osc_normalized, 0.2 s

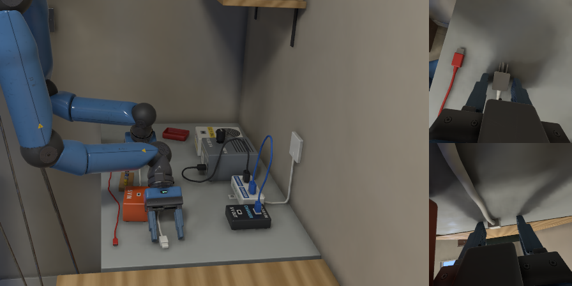R 427 -240 18, 6 -74 -67, 100 7 0, 57. L 381 212 17, -4 47 -88, 100 9 0, 43. Base. Camera 274 -1398 782, 20 90 -39, 98 -19 7

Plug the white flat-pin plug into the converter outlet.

[0.000, 0.000, 0.000, 0.009, 0.000, 0.000, 0.64, 0.000, 0.000, 0.001, 0.003, -0.002, -0.001, 0.94, 0.000, 0.000, 0.000]
